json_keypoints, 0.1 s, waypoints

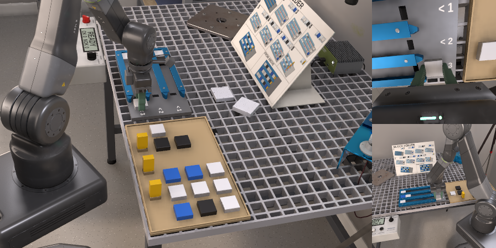R 423 80 890, 0 0 -100, -45 -89 0, 39. Camera -274 -863 1771, 53 56 -63, 76 -65 6
{"arm": {"points": [422.9, 79.6, 1010.5, 436.2, 105.8, 890.5, 409.8, 53.3, 890.5]}}

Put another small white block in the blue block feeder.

{"arm": {"points": [422.2, 80.0, 1011.2, 438.4, 112.1, 891.2, 406.7, 47.8, 891.2]}}
